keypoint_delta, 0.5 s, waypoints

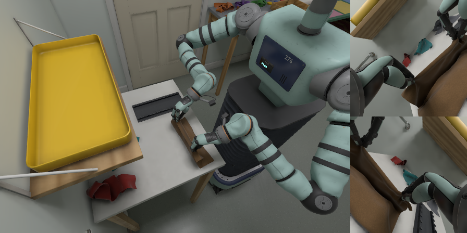R 28 634 454, -24 95 -21, -81 -31 -50, 0, tips 12 33 105, 18 41 105, 4 40 105. L 95 622 310, -32 95 -4, 91 32 26, 0, tips 11 -34 104, 15 -43 105, 3 -41 103. Base. Camera 709, 2 80 59, 100 -3 0

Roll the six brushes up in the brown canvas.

R534510520481492482482488482t503529485i497481490m500491495 L542514512477493501470485499t504482492i502513494m500503499
